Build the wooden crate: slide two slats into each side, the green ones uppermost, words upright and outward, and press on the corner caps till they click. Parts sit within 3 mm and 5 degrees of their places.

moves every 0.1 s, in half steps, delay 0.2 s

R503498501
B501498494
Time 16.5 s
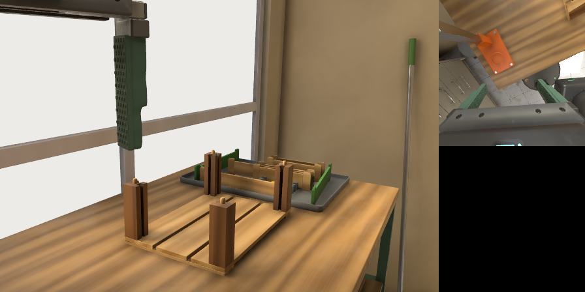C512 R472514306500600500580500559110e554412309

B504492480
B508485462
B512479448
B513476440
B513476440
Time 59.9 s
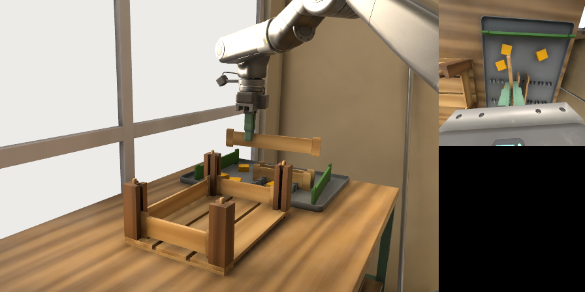C512 R521549497499600500531500595005e550461413

R490486388497452499500
R488488388498452501500
R490486388500454500500
R490486388500454500500
R488486388499452498500
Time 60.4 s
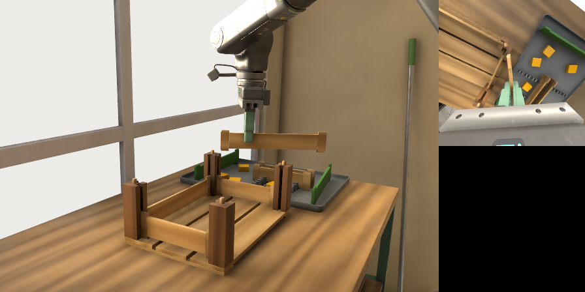C512 R518545468500600501488499599005e551440394

R489486390497452499500
R489486390498454501500
R491486390498454501500
R491486390500454500500
R491486390500454500500
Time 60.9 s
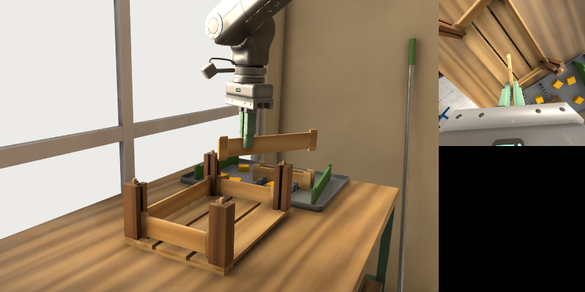C512 R514542435500600500443500582005e553427376

R490488392500454500500
R492490400498456501500
R493498416498464501500
R495508437500474500500
R499516463500484500500
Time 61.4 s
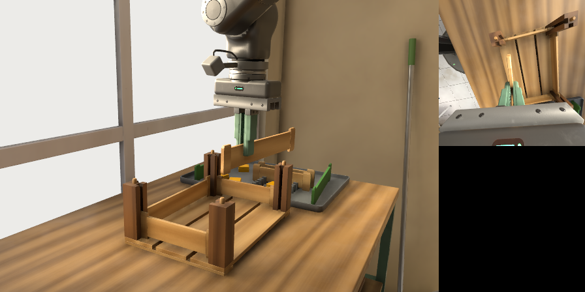C512 R512540411500600500418500557005e557419360

R501516483
hold
hold
R502498499500500500500
hold
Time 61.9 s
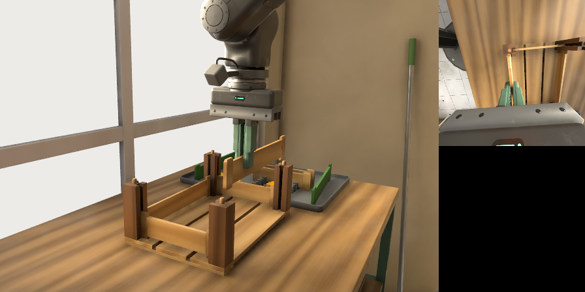C512 R511543406500600500414500550005e556419358

hold
hold
R502500499
R503500501
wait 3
R502508499504500499500
R503518501507500496500
R503524501
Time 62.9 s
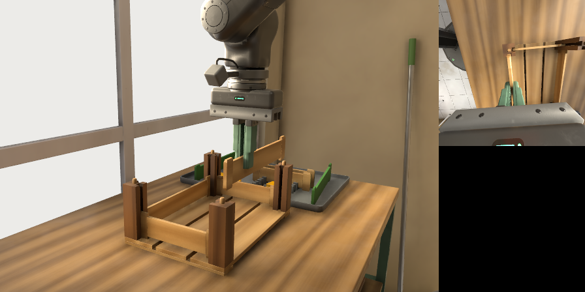C512 R511544406500600501414500551005e555419358

R502522499504500499500
R501514497
R500506494
R501504496497500503500
R502508499493500504500
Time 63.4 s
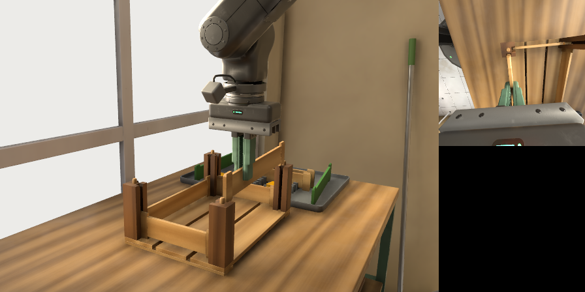C512 R511549406502600504414500550005e552421359

R502514499
R502522499
R502538499
R502556499
R502566499
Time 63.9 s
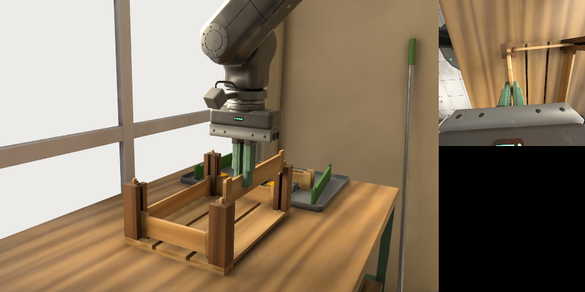C512 R511553406500600501414500550005e549423362

R502564499
R502556499
R502544499
R502530499
R502516499
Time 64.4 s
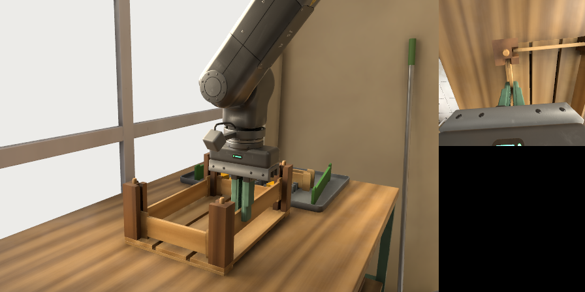C512 R511569406500600501414500550005e539432369

R502506499
hold
R502500499500500500500
hold
hold
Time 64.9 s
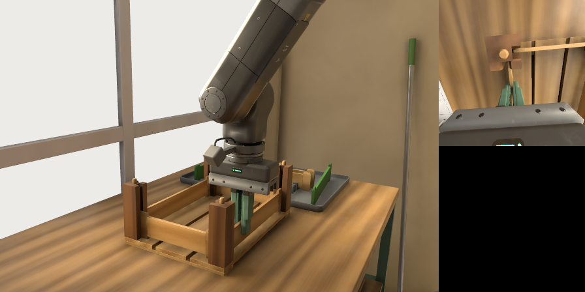C512 R511573406500600500414500550005e537433370

R502500499500500500516
hold
hold
hold
hold
hold
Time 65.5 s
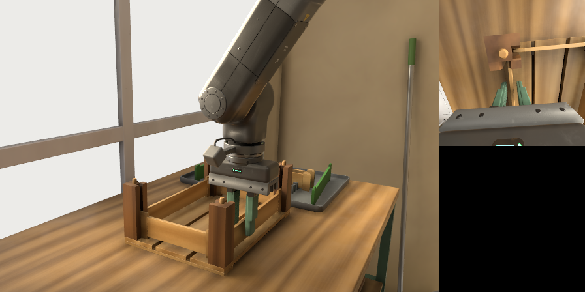C512 R511573406500600500414500550021e537433370

R501496497
R502484499
R502466499
R505438503
R507416508500504500500
R514406525500514500500
R522412545500526500500
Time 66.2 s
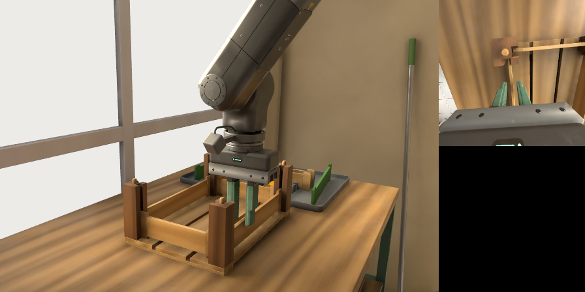C512 R511564407500600500414500551021e545427366

R533436572500538500500
R540462588500546500500
R543488598500552500500
R543502600500554500500
R546510601502552499500
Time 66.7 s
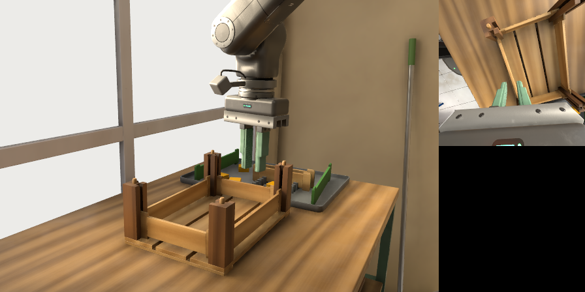C512 R519546424500600500434500575021e555423370

R545510599502552499500
R543508600500554500500
R543508600500554500500
R545510599502552499500
R545510599502552499500
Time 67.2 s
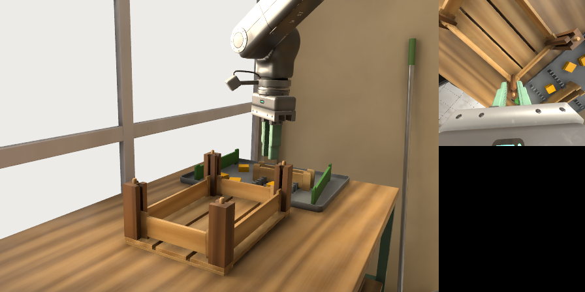C512 R530549451500600499478501598021e557431388

R543510600502552499500
R543510598500552500500
R542510594500550500500
R540510588502548499500
R533516572502538499500
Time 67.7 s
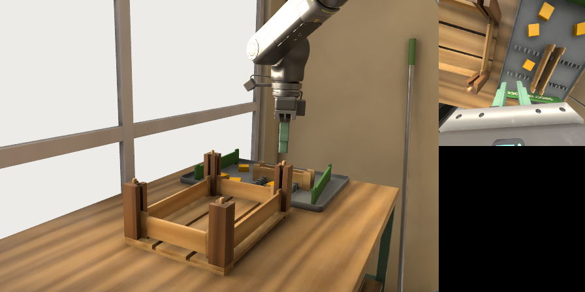C512 R542552478500600499526501596021e561444405

R524520551502528499500
R513522529502516499500
R505518511500508500500
R501510502
hold
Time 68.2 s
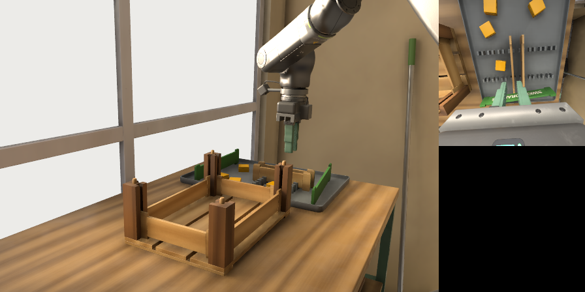C512 R548557493500600500551500586021e563453414

hold
R501498497
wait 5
R496508499
R490520503
R483542507
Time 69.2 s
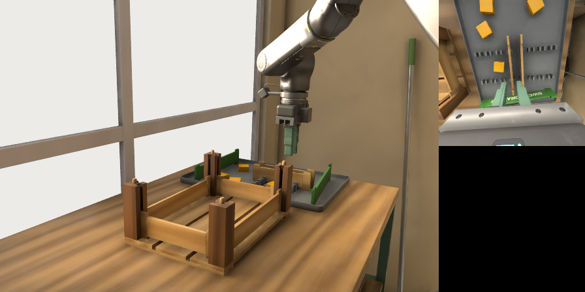C512 R548558493500600500552500585021e562454414

R480558510503500501500
R480558510
R485548507
R492534502
R498520501
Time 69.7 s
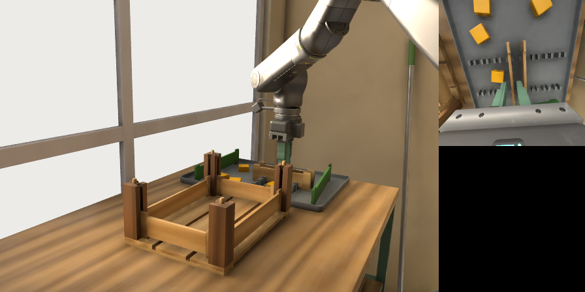C512 R543572496500600500552500585021e559463419

R500506500500500500500
hold
R501498497
R501500497500500500479
hold
